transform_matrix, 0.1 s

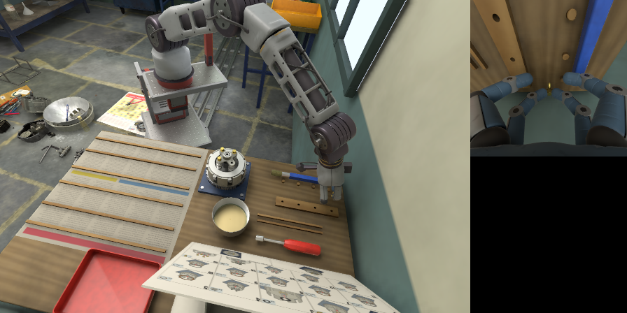R 1035 273 32, 19 26 -95, -81 59 0, 42, tips 18 -30 131, 18 28 130, -18 12 146, -18 -10 146. Camera 1223 -175 626, -56 31 -77, 43 90 5
matrix: -0.555 -0.810 0.190 1.035 -0.768 0.586 0.258 0.273 -0.320 -0.003 -0.947 0.032; gripper: 0.042; thumb: 0.018 -0.030 0.131; index: 0.018 0.028 0.130; middle: -0.018 0.012 0.146; ring: -0.018 -0.010 0.146

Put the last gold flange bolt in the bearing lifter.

matrix: -0.556 -0.810 0.189 1.035 -0.768 0.587 0.257 0.270 -0.319 -0.002 -0.948 0.032; middle: -0.018 0.006 0.144; ring: -0.018 -0.004 0.144
